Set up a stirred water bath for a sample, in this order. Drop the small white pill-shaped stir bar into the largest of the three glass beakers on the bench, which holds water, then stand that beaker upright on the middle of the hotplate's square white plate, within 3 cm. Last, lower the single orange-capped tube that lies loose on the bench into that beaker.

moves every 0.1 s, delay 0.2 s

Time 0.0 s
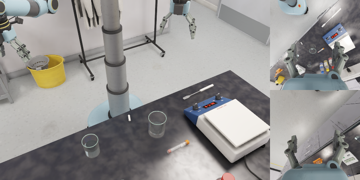C542 R365636455500600499596500471104e387606528 L537612456499600500596500472104e595556511

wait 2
L499502497499499501500
L499505492497498501500
L498508486495497502500
L497511481493496503500
L496515477492495504500
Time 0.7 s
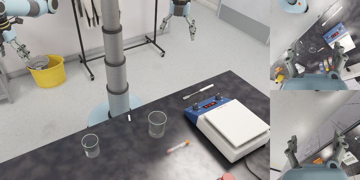C542 R365637455500600500596500471104e387606528 L537613454498600497596501474104e594558512

L495518473491493504500
L494521471490492504500
L492524470490491503500
L490526470490490503500
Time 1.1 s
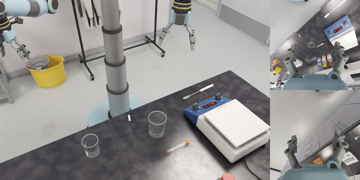C542 R365637455500600499596500471104e387606528 L535620443493599486598504481104e589571513

L487529472490489503500
L483531474491489502500
L479533477493489502500
L474532481494490501500
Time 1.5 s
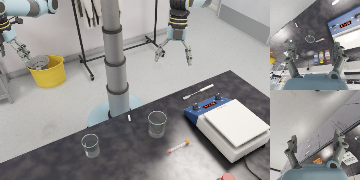C542 R365637455500600499596500471104e387606528 L530631431492596472600507494104e577591515

L469532485496491500500
L465530489497492500500
L462527492498493500500
L460523496499495499500
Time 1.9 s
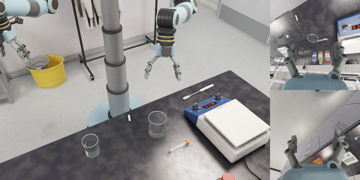C542 R365637455500600499596500471104e387606528 L517646423495594465599509508104e548611516

R500499501 L460519498500496499500
L461516501500497499500
L464511502500498499500
L469508503
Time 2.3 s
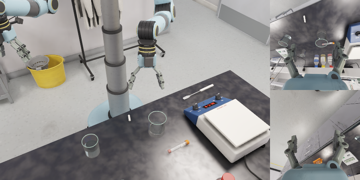C542 R365636455500600499596500471104e387606528 L501654422498594465599508514104e526617517

L476505502501500499500
L483503501
L490501501
hold
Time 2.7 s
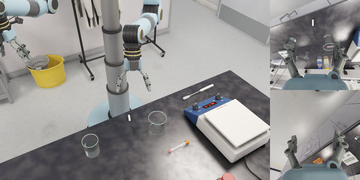C542 R365636455500600499596500471104e387606528 L491657422499594466599506515104e515618518

L499500501
hold
hold
R500501500 L500500500
R500505500e500505500 L500504500e499505500
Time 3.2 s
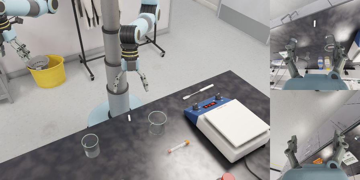C542 R365636455500600500596500471104e387606528 L489657422499594466599506515104e513618518

R500512501e500513500 L500512500e499513500
R500520501e500520500 L500521501e499520501
R500526500e500523501 L500526500e500522501
R500526500e501523501 L501526500e500522501
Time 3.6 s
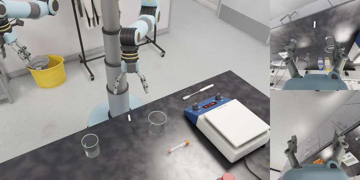C542 R365640455500600500596500471104e387608528 L489661422499594466599506515104e512620518

R500523500e500522501 L501523501e500522501
R501521500e500522500 L500521501e499522501
R500521500e500522500 L500521501e499522500
R500521500e500522500 L500521500e499522500
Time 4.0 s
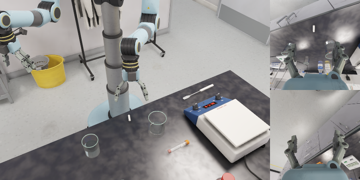C542 R365651455500600500596500471104e387617528 L489671422499594466599506515104e513629518

R500518500e500521499 L500518500e499522500
R500511501e500517498 L500511500e499518499
R500503501
hold
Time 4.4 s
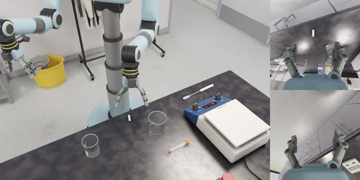C542 R365659455500600500596500471104e387626528 L489679422499594466599506515104e513638518

hold
hold
hold
L499504500502500499483
L497509500504500499465
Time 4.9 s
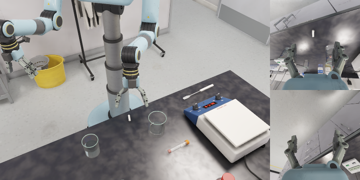C542 R365659455500600499596500471104e387628528 L489680422499594466599506515104e513640518

L496511500505500499500
L496511499505499498460
L497512500505499498467
L497512500505500499463
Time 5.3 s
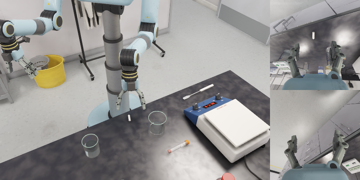C542 R365659455500600499596500471104e387628528 L488683422500596471599504515077e510639515

L497513500505500499500
L496514499505500499484
L497515498504500499500
L499516498
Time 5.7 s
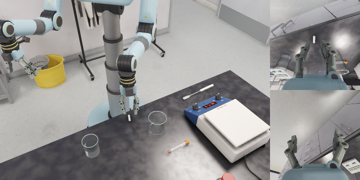C542 R365659455500600499596500471104e387628528 L487688422502597477599501516033e509638512

L500510498
L500504500500500500500
hold
hold
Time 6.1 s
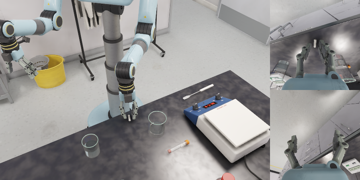C542 R365659455500600500596500471104e387628528 L486694421503598481599500516025e507637509

hold
L500503501500500500494
L500505501500500500475
L500504500
hold
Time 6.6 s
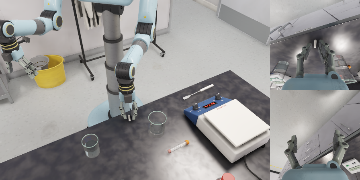C542 R365659455500600500596500471104e387628528 L486695421503598481599500516019e507637509

hold
hold
hold
hold
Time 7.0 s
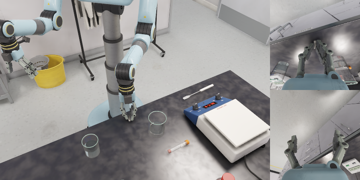C542 R365659455500600500596500471104e387628528 L486695421503598481599500516007e507637509

hold
L501492501
L501482500
L500468499497501501500
L500458498494501501500
L501450498491502500500
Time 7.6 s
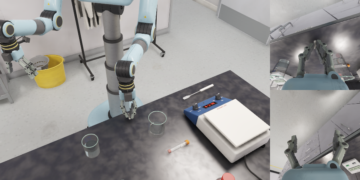C542 R365659455500600500596500471104e387628528 L486690421503598480599500516007e507637509

L504447496490502500500
L515454489490503500500
L528466480491504500500
L540482473492505499500
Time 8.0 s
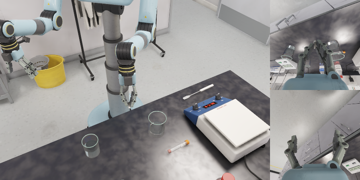C542 R365659455500600500596500471104e387628528 L487670420502595468599503513007e508638512

L545495470494505498500
L544503472496504498500
L540504475496503498500
L531502481497502499500
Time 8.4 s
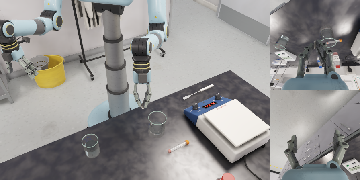C542 R365659455500600499596500471104e387628528 L504664409501591459600502506007e523636507

L522501487497502499500
L512500493
hold
hold
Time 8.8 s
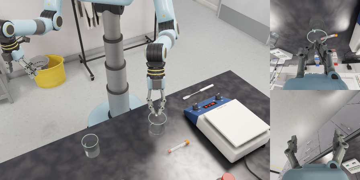C542 R365659455500600499596500471104e387628528 L515665402501589455600500503007e535633503

hold
hold
L499506500
L499513500
L499516500
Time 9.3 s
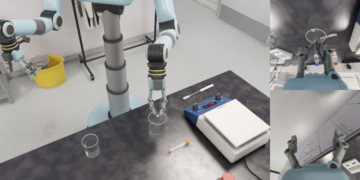C542 R365659455500600500596500471104e387628528 L516665401501589455600500503007e536632503

L499515499
L499511500
L499507500500500500510
L500503501500500500509
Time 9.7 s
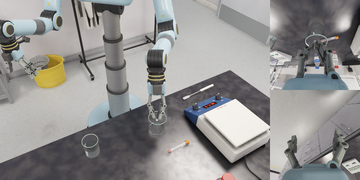C542 R365659455500600499596500471104e387628528 L515672401501589455600500503007e534633504

hold
hold
L500498500500500500511
L500493501499500500500
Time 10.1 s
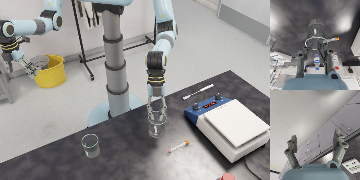C542 R365659455500600500596500471104e387628528 L515673401501589455600500503017e534633504

L500489502499500500527
L501489504499500500500
L501492505498500500532
L501496505498500500500
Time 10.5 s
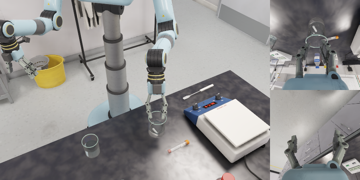C542 R365659455500600500596500471104e387628528 L515670401501589454600500503040e534633504

L501498505498500500528
L501498505498500500500
L501499506498500500532
L501500506498500500500
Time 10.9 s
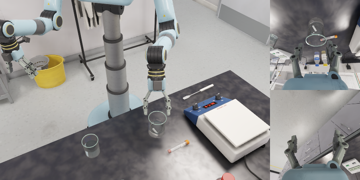C542 R365659455500600500596500471104e387628528 L516669404501587451600500503084e537634508

L501500506497500500500
hold
hold
hold
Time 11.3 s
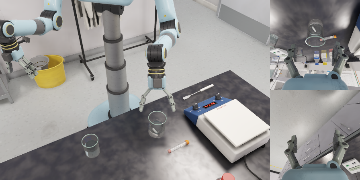C542 R365659455500600500596500471104e387628528 L516669406501586449600500503104e538635510

L500500500
L500501500
L500506499
L500512496
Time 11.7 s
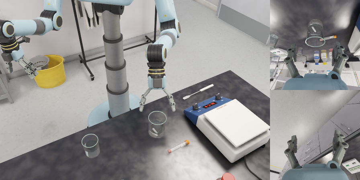C542 R365659455500600500596500471104e387628528 L516669406501586449600500503104e538635511

L501520493
L501526492
L501529492
L500528492500501499500
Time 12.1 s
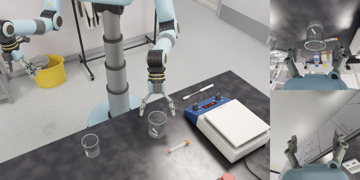C542 R365659455500600499596500471104e387628528 L516677403501586449600500503104e536635510

L500523493
L500517495
L501509498
hold
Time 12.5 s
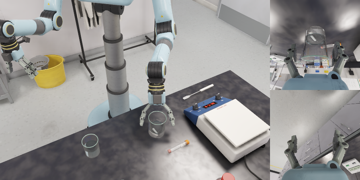C542 R365659455500600499596500471104e387628528 L516687400501586449600500502104e532635508

hold
hold
L500500500500500500460
L500500500500500500460
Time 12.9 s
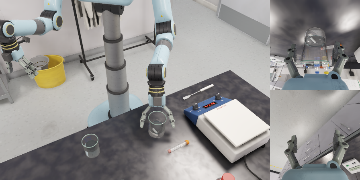C542 R365659455500600500596500471104e387628528 L516687400501586449600500502104e532635508

L500499500500500500460
L500499500500500500463
hold
hold
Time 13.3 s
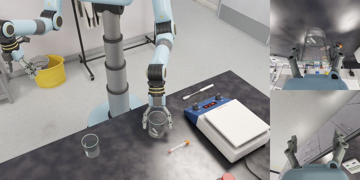C542 R365659455500600500596500471104e387628528 L516688400501586449600500502079e532635508

hold
hold
hold
hold
